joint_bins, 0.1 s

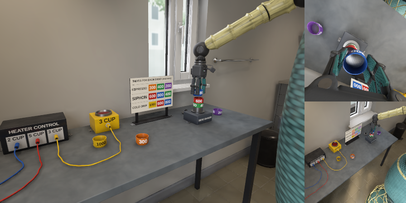R joints 145 47 17 105 -59 -60 22, 699 -432 188, 0 1 -100, -8 100 1, 56. Torso joints 640. Base. Camera 125 423 376, 73 -64 -24, -66 -75 0

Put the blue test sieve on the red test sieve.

128 129 127 127 127 128 126 106 128 128 128 128
